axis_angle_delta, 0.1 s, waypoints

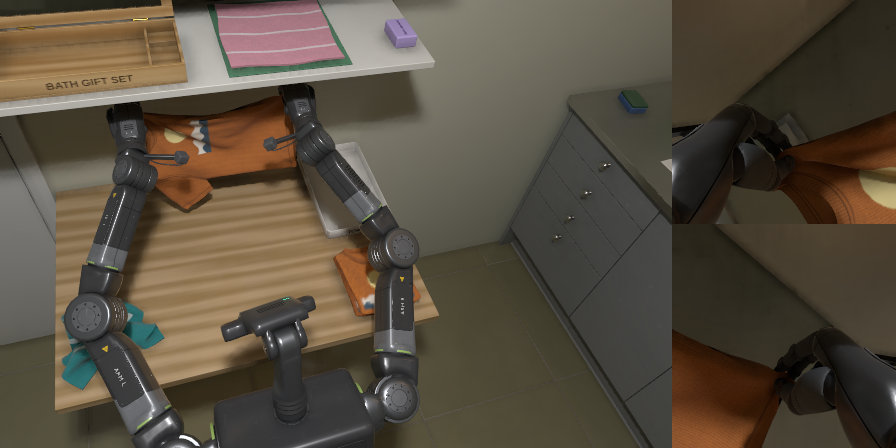R 853 -177 372, 83 0 -56, 56 0 83, 0, tips 16 47 121, 22 60 126, 5 58 125, -13 53 122, -28 55 109. L 854 192 371, 83 -1 -56, -56 0 -83, 0, tips 16 -45 122, 20 -59 125, 4 -59 125, -13 -53 122, -27 -56 109. Base. Camera -234 124 1244, 58 -26 -77, -31 -95 9

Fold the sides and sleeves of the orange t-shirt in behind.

right position: -0.1 0.0 0.1; rotation: -0.10 -0.98 -0.18 0.1; thumb: 0.3 2.0 -1.0; index: -0.2 -1.7 -0.7; middle: 0.0 -0.7 -0.3; little: 0.0 0.1 0.0
left position: -0.1 0.0 0.2; rotation: 0.52 0.82 0.25 0.4; thumb: 0.3 -2.2 -1.1; index: 0.0 1.6 -0.7; middle: 0.0 0.8 -0.3; little: 0.0 -0.1 0.0
base: 0.0 0.0 0.0
